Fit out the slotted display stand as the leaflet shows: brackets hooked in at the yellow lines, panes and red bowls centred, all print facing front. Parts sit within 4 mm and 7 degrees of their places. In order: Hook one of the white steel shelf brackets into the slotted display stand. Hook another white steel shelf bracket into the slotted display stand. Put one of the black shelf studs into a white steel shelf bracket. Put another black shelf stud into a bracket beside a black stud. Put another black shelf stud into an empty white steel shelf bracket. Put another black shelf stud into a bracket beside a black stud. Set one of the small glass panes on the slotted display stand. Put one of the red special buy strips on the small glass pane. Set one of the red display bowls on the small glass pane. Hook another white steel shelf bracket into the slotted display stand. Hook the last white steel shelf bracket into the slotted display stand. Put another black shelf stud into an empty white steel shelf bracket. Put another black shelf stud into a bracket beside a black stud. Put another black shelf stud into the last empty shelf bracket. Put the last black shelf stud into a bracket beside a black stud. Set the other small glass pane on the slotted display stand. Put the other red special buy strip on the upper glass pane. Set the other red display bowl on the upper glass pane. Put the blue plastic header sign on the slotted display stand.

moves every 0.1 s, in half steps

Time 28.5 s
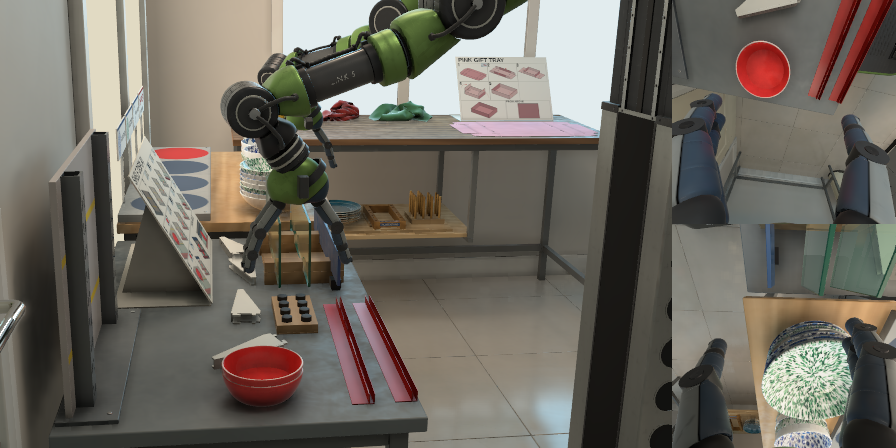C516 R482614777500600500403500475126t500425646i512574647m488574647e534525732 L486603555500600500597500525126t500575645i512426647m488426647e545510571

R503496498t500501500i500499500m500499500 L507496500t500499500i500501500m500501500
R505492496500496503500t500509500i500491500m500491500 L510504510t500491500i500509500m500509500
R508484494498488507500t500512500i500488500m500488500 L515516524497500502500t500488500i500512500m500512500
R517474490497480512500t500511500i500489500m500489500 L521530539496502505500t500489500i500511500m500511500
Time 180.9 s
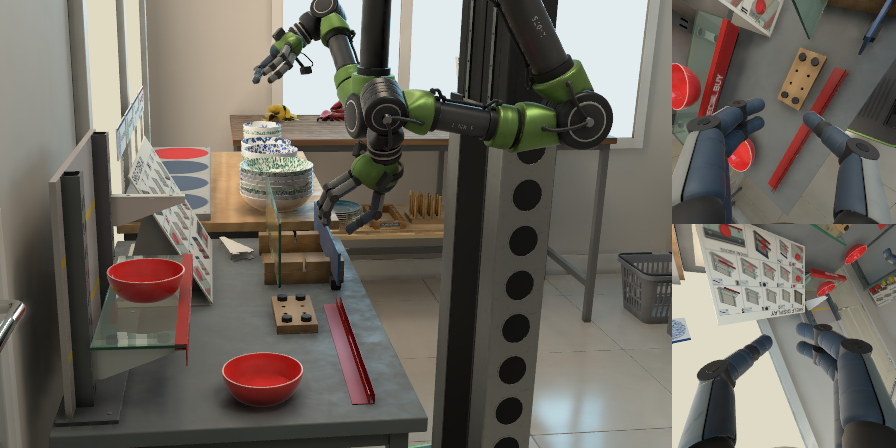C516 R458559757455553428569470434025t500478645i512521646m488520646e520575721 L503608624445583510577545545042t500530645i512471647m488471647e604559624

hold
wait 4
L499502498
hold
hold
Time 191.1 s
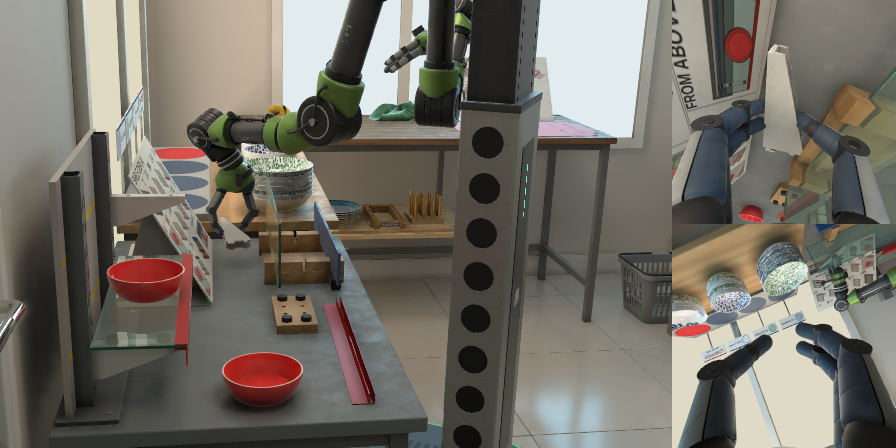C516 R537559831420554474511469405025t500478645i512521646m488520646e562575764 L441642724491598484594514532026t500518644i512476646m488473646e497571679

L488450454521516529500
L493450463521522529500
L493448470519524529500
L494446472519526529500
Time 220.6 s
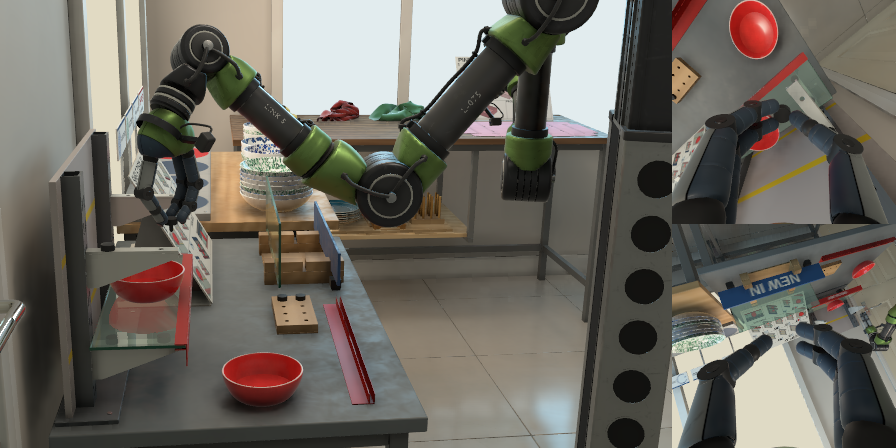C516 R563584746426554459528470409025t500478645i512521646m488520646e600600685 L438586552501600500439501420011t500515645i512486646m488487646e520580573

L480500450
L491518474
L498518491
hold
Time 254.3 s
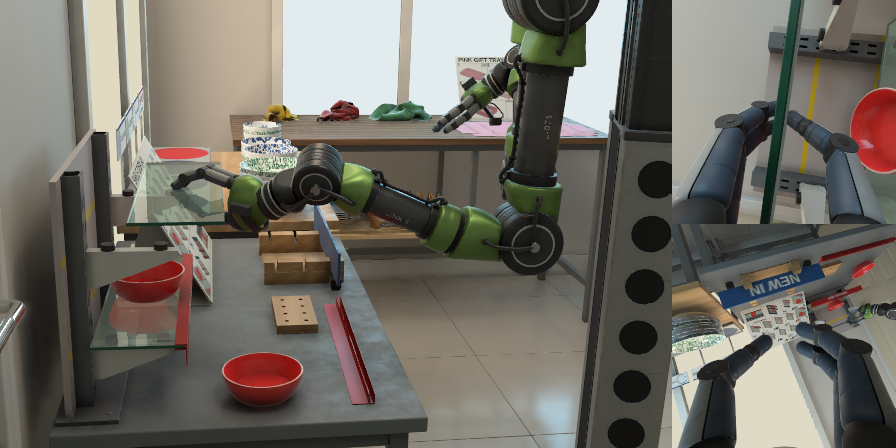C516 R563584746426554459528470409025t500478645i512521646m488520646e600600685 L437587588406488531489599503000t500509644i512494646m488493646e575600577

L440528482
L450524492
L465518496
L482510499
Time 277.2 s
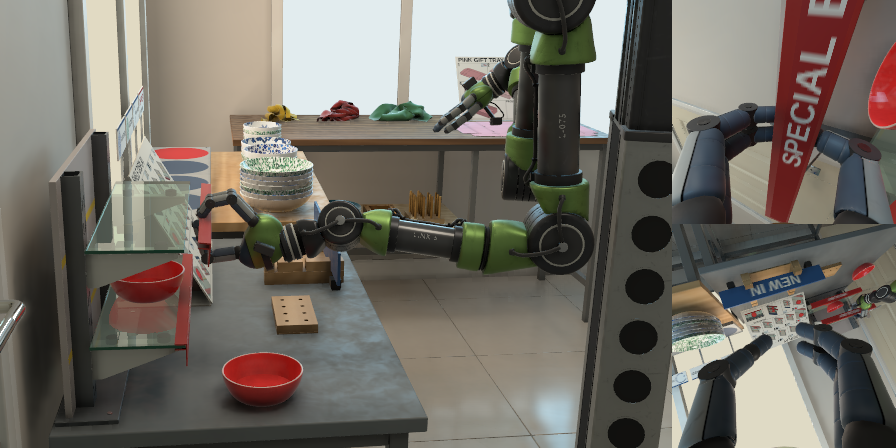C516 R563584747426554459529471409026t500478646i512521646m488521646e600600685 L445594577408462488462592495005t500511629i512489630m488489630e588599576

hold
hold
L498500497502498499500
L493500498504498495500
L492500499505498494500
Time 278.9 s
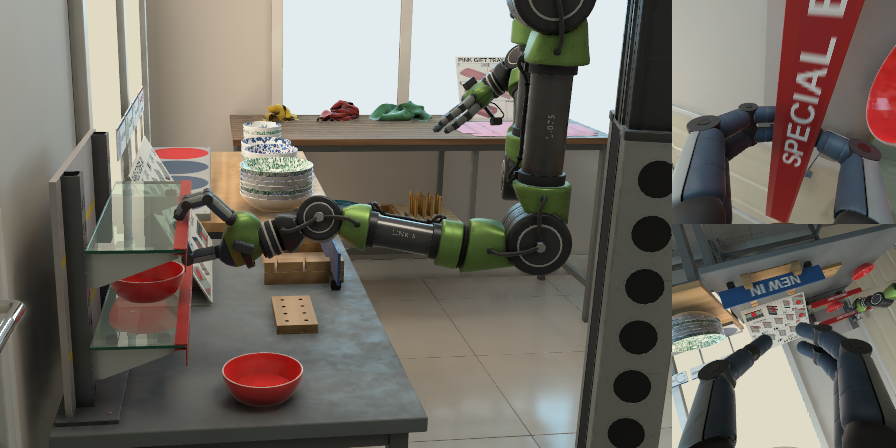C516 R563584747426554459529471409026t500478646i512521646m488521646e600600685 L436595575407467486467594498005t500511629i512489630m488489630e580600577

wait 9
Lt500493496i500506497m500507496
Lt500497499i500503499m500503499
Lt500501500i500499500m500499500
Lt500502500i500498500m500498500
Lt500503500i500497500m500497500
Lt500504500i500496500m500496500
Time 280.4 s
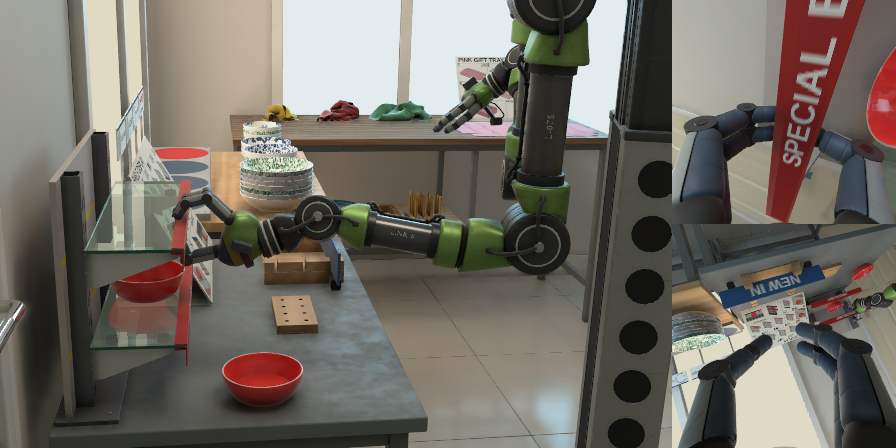C516 R563584747426554459529471409026t500478646i512521646m488521646e600600685 L435595576407467486467595498010t500514629i512487630m488487630e579600577

Lt500510500i500491500m500491500
Lt500509500i500491500
hold
hold
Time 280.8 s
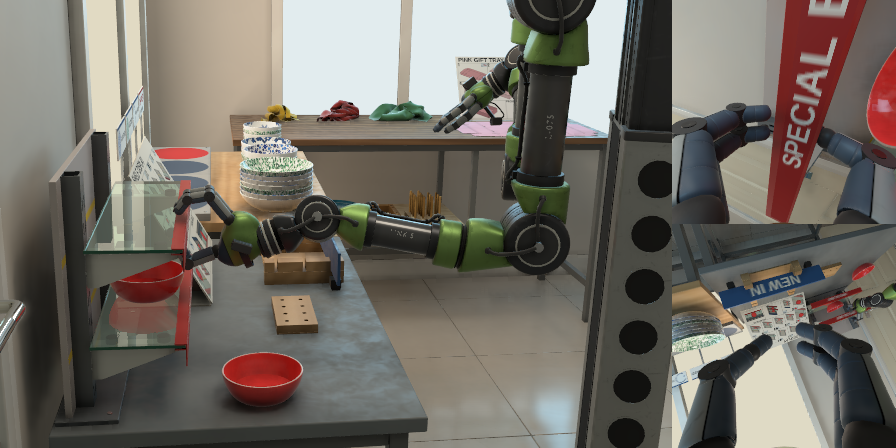C516 R563584747426554459529471409026t500478646i512521646m488521646e600600685 L435595576406468486467595498027t500523629i512479630m488479630e579600577

Lt500502500i500498500m500498500
L503502498t500509500i500491500m500491500
L503506498t500508500
L503510498
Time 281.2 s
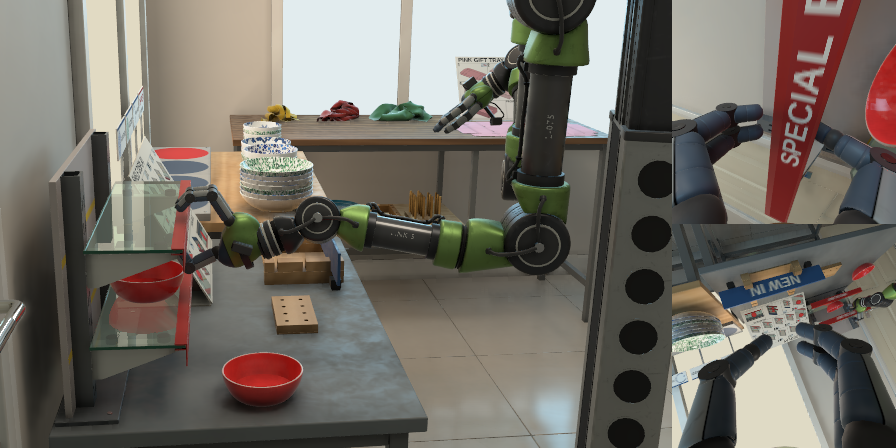C516 R563584747426554459529471409026t500478646i512521646m488521646e600600685 L435595576406468486467595498041t500530629i512472630m488472630e579600577

L503510498
L503510498
L506510498
L520508500
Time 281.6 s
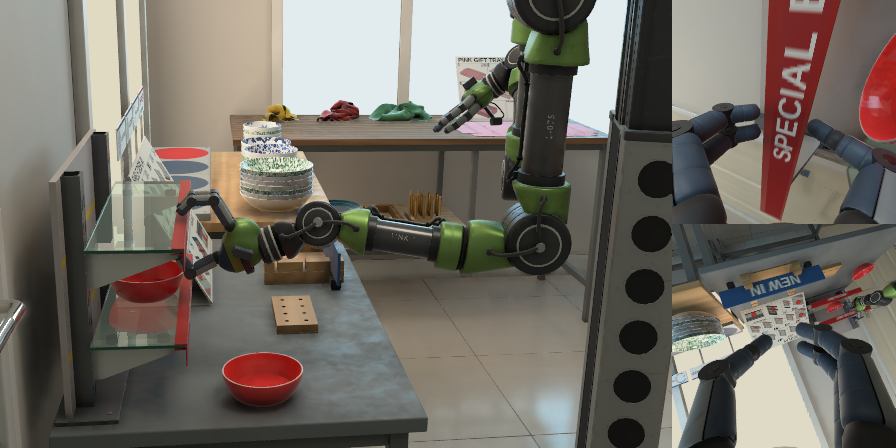C516 R563584747426554459529471409026t500478646i512521646m488521646e600600685 L436597575407468486467595498046t500532629i512469630m488469630e580600577

L537504503t500502501i500498501m500498501
L551502505499500498500t500510512i500490513m500490513
L558500504496500495500t500515515i500483516m500483516
L554506502490502490500t500524513i500481512m500480512
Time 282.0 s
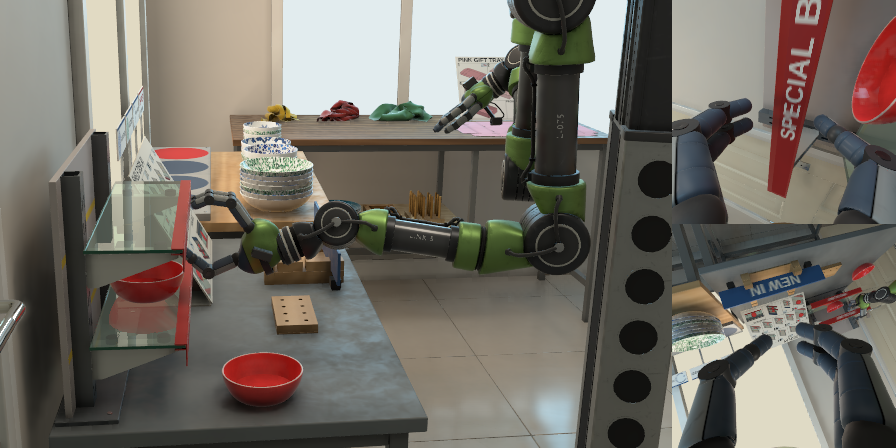C516 R563584747426554459529471409026t500478646i512521646m488521646e600600685 L444598576406469486469595497072t500544642i512455644m488455644e587599576

L544514500485506483500t500526506i500477505m500477505
L532520496479510475500t500525502i500477502m500477502
L524524492476514471500
L520524490475514469500t500509500i500489500m500489500
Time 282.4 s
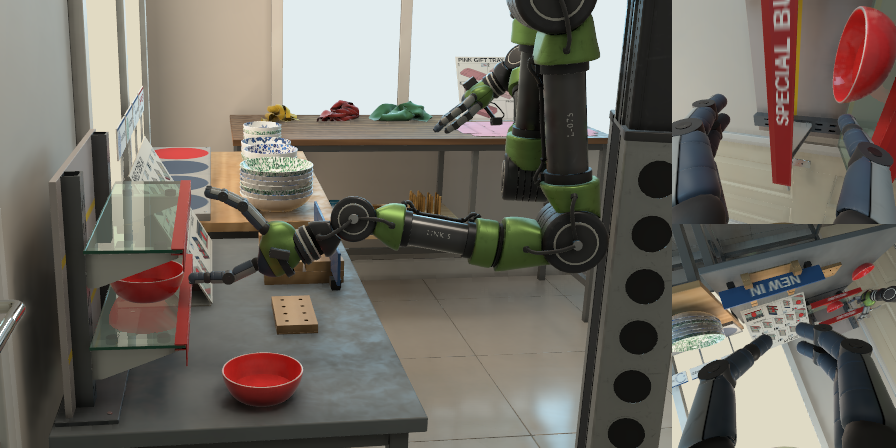C516 R563584747426554459529471409026t500478646i512521646m488521646e600600685 L450602576402483495483598486126t500572646i512430647m488430647e593598576

L516526488473516467500
L515526487473516467500t500502500
L515524487473518467500
L517524485473518467500
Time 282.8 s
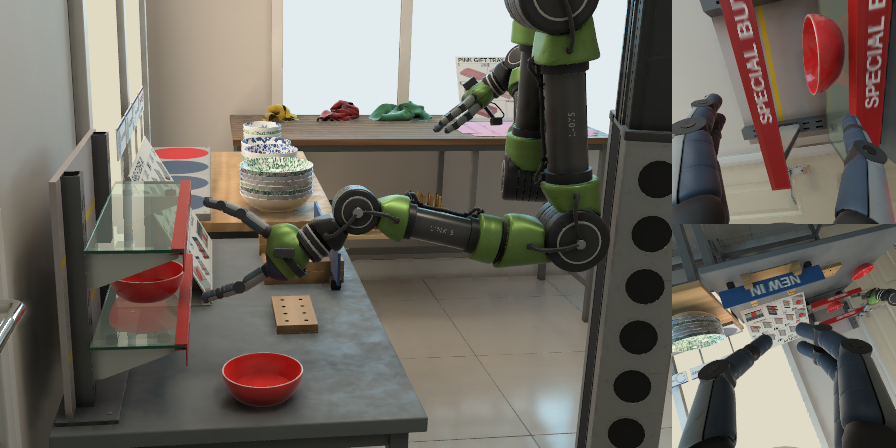C516 R563584747426554459529471409026t500478646i512521646m488521646e600600685 L452607574400503507501596471126t500575646i512426647m488426647e594598577

L515524484475518466500
L515524484475518466500
L515522484476520468500
L515522484476520468500
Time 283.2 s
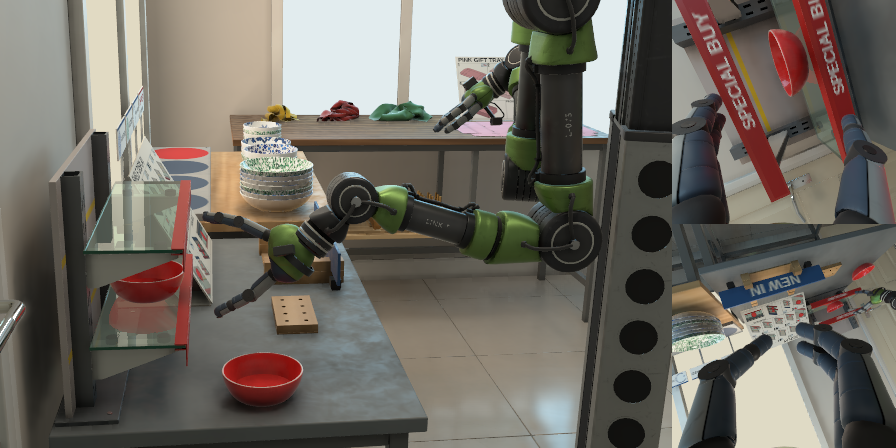C516 R563584747426554459529471409026t500478646i512521646m488521646e600600685 L455612572404524516515589456126t500575646i512426647m488426647e591599578

L517524483476520468500
L516522481475520466500
L517522483475520466500
L515520484476520468500
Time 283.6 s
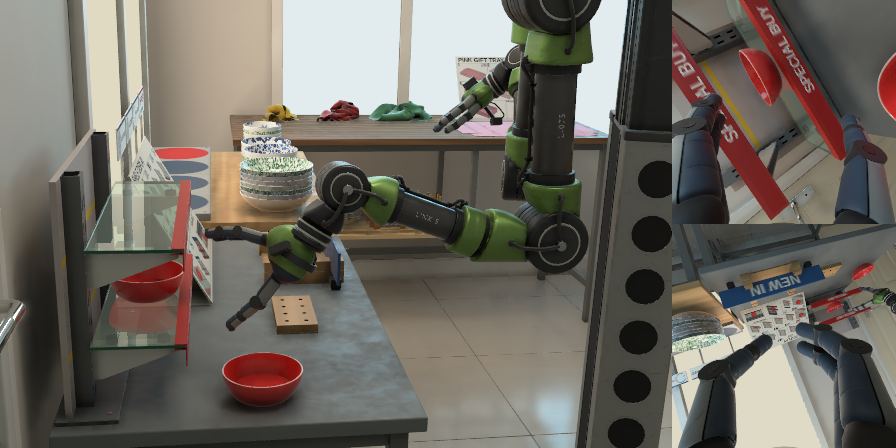C516 R563584747426554459529471409026t500478646i512521646m488521646e600600685 L458617569414546523525577441126t500575646i512426647m488426647e585599578

L517522483476520468500
L516522481476520468500
L517522483477520465500
L517522483477522465500
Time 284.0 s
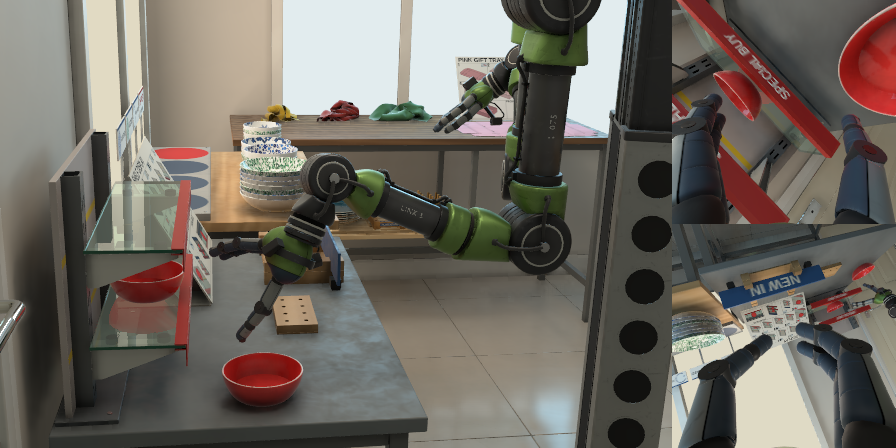C516 R563584747426554459529471409026t500478646i512521646m488521646e600600685 L461622566428565525531561428126t500575646i512426647m488426647e578600577

L517522483478522467500
L517520483478522467500
L517520483478520467500
L517520483477520465500
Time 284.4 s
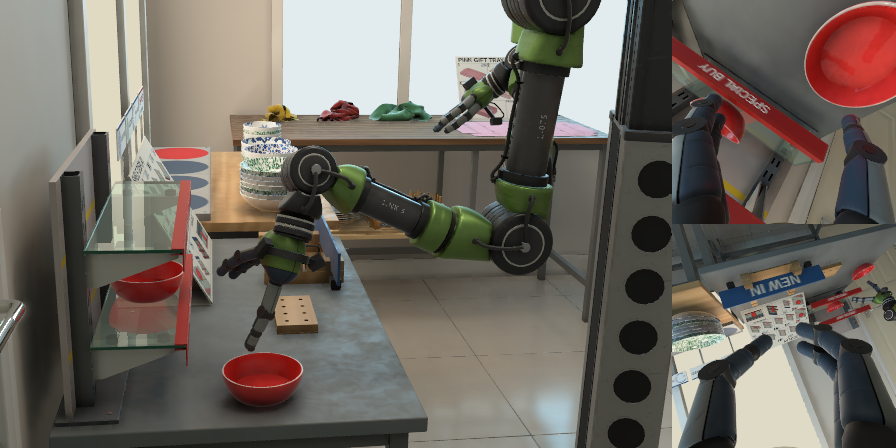C516 R563584747426554459529471409026t500478646i512521646m488521646e600600685 L464626563447581523531544416126t500575646i512426647m488426647e571600576

L517520483477520465500
L515518484478520467500
L518520484478520467500
L518520484478522467500
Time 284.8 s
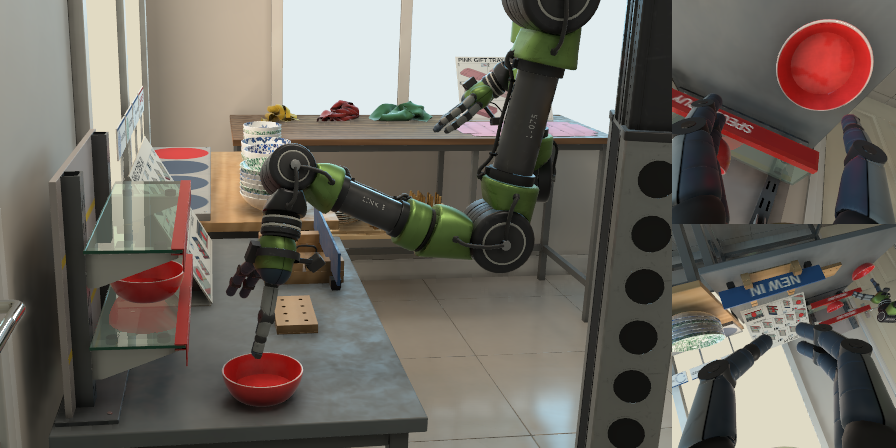C516 R563584747426554459529471409026t500478646i512521646m488521646e600600685 L468630560467593516528526408126t500575646i512426647m488426647e564599576

L518520484478522467500
L517522485478522467500
L517526485478520467500
L517530485480518470500
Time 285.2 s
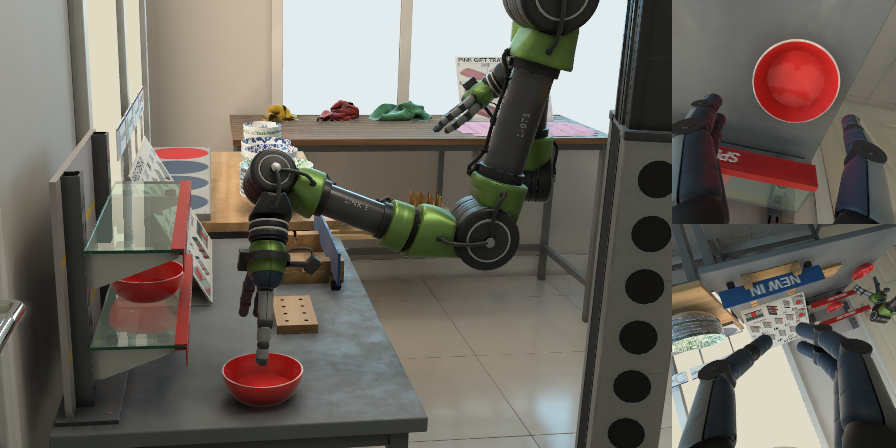C516 R563584747426554459529471409026t500478646i512521646m488521646e600600685 L471634557489599506519508402126t500575646i512426647m488426647e558598576

L516536488484514475500
L511538492487510482500
L506540495493506490500
L503530498
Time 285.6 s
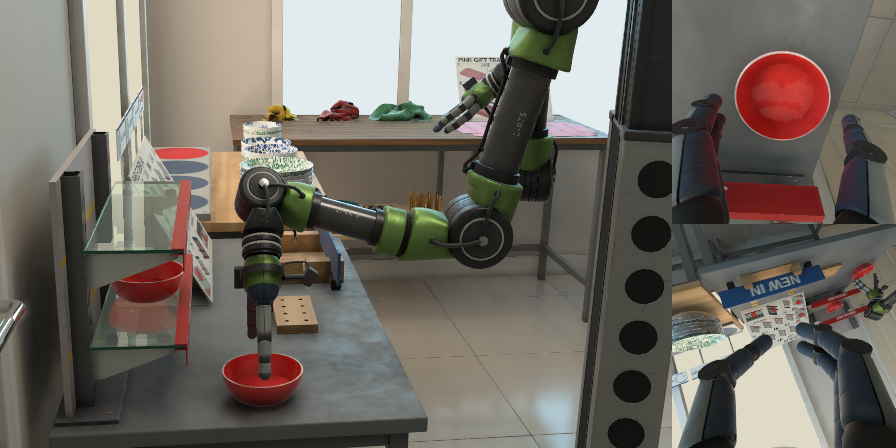C516 R563584747426554459529471409026t500478646i512521646m488521646e600600685 L473641556500600500513500401126t500575646i512426647m488426647e556597576

hold
hold
hold
L503512500
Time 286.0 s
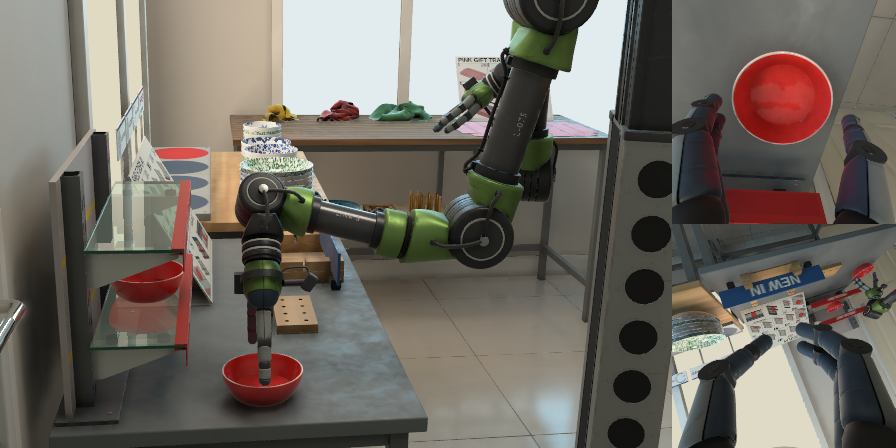C516 R563584747426554459529471409026t500478646i512521646m488521646e600600685 L473643556500600500513500401126t500575646i512426647m488426647e556597576

L503526500
L504532502
L501528502
hold
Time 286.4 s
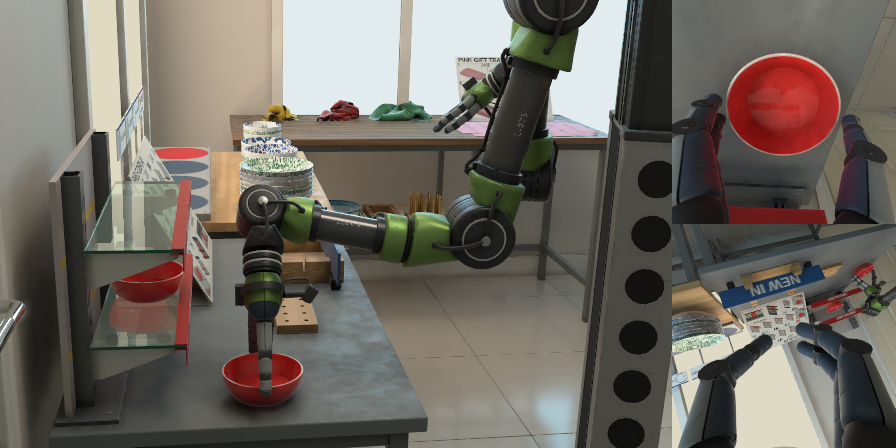C516 R563584747426554459529471409026t500478646i512521646m488521646e600600685 L473648556500600500513500401126t500575646i512426647m488426647e557598576

L500506500500500500500
hold
L502500499t500496500i500504500m500504500
Lt500490500i500509500m500509500
Lt500495502i500503501m500503501
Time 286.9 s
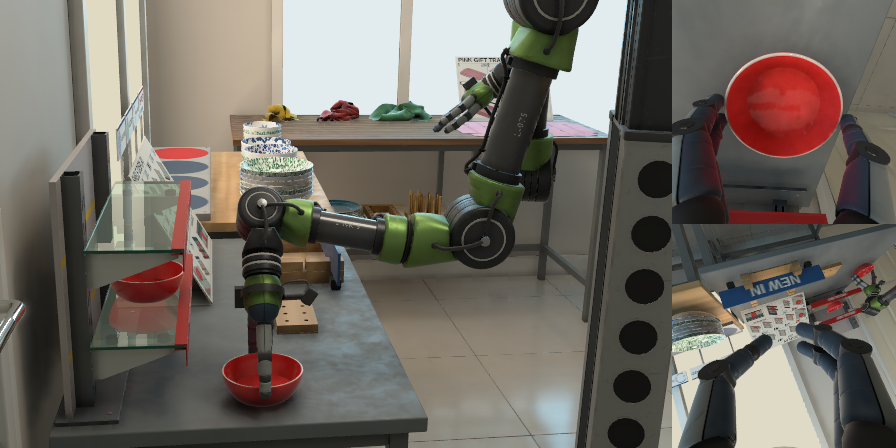C516 R563584747426554459529471409026t500478646i512521646m488521646e600600685 L473648556500600500513500401123t500571646i512430647m488430647e557598576

Lt500489504i500508503m500508503
Lt500481505i500514504m500514504
Lt500480504i500516504m500516504
hold
hold
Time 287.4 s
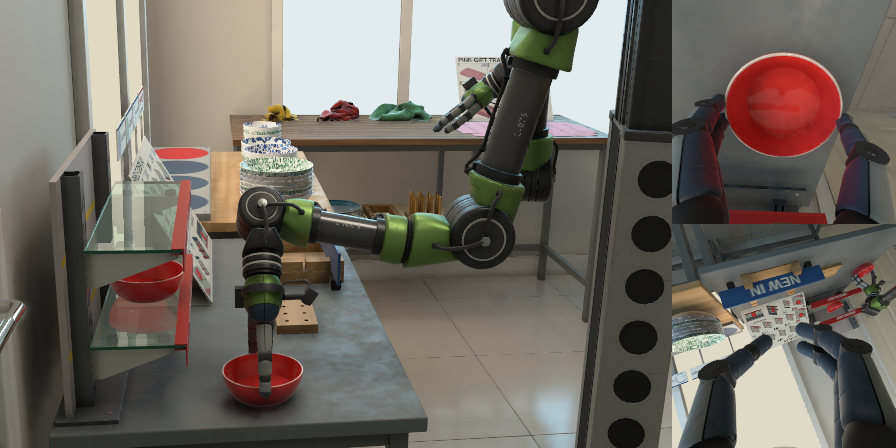C516 R563584747426554459529471409026t500478646i512521646m488521646e600600685 L473648556500600500513500401120t500568647i512431648m488432648e557598576

L502486499
L500470500
L498442504498504501500
L497416510498508504500
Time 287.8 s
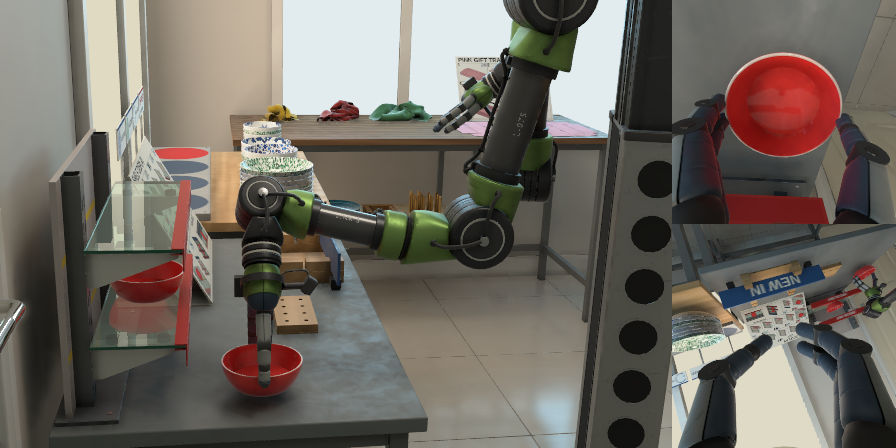C516 R563584746426554459529471409026t500478646i512521646m488521646e600600685 L473642556499600499512499401120t500568647i512431648m488432648e556597576

L493392518496516505500
L491378524493522508500
L488370531492528509500
L488370534491532512500
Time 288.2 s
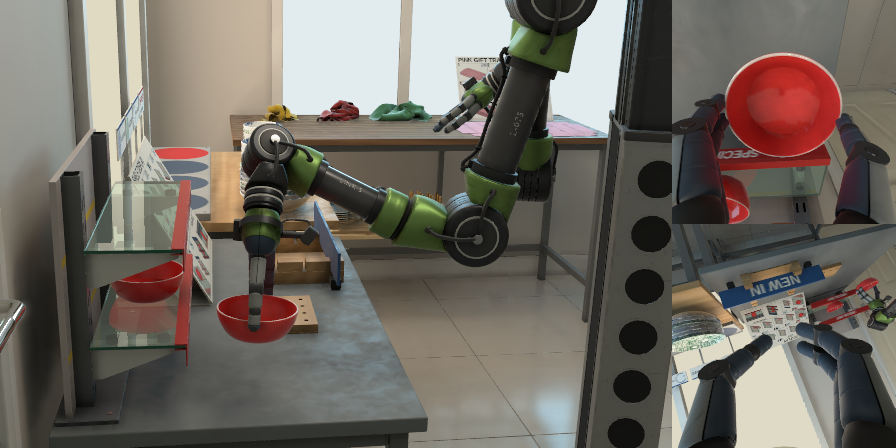C516 R563584747426554459529471409026t500478646i512521646m488521646e600600685 L471621561494600496498496400120t500568647i512431648m488432648e555597578

L486368535491532512500
L486368535491532512500
L485370536491532512500
L479372535491532512500
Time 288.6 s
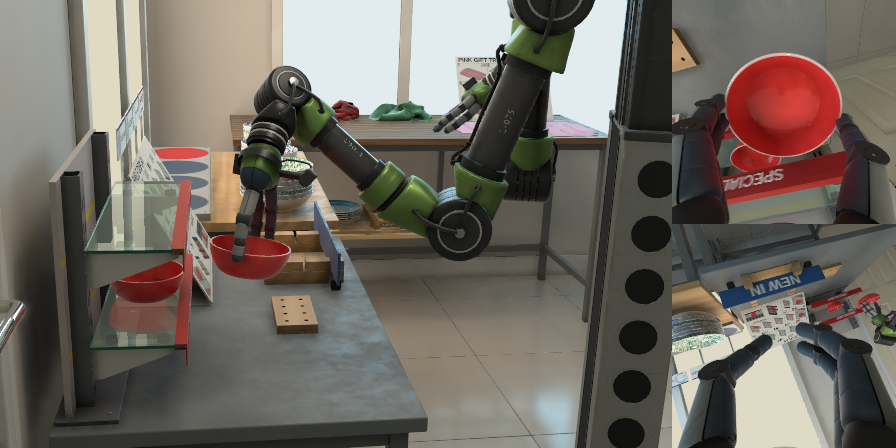C516 R563584747426554459529471409026t500478646i512521646m488521646e600600685 L467598567486599492479489403120t500568647i512431648m488431648e550596580

L467378537492532509500
L452386536493530508500
L431406538496528501500
L411428538501524494500
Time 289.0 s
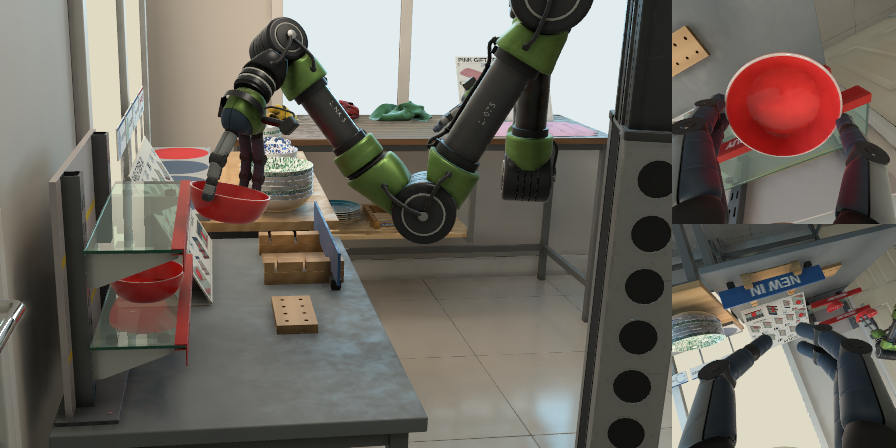C516 R563584747426554459529471409026t500478646i512521646m488521646e600600685 L460581573481598491464485408120t500568647i512431648m488431648e536590584

L394450541503520488500
L382466542507516485500
L376480544509514481500
L378492543510514480500
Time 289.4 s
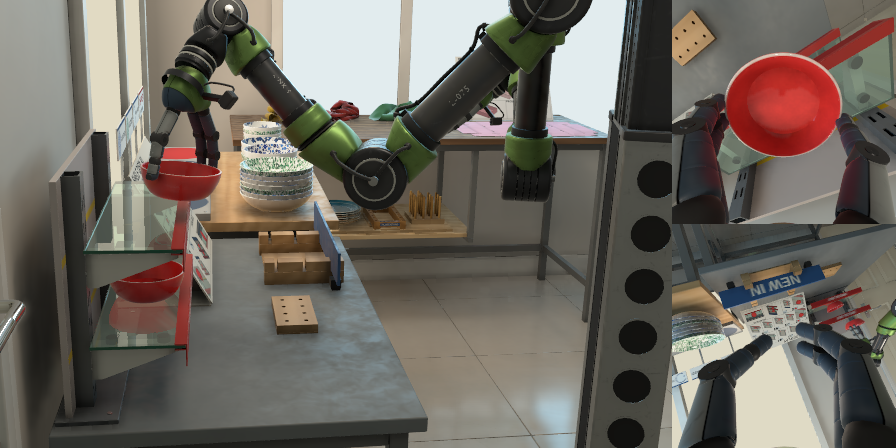C516 R563584747426554459529471409026t500478646i512521646m488521646e600600685 L437574582492600496452493413120t500568647i512431648m488431648e517577587

L395506536509512481500
L419520528507510485500
L450530517
L476532508
